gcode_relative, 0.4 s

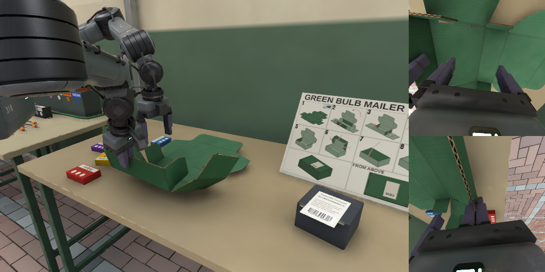R 347 -103 125, -3 36 -93, -79 -59 -20, 7. L 452 -8 159, 0 0 -100, 83 55 0, 94. Base. Camera 374 -795 458, 28 89 -37, 95 -31 -3

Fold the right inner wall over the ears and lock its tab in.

T1 G91 G1 X28.1 Y-42.5 Z-21.4 A-1.9 B3.4 C-1.8 S0.2
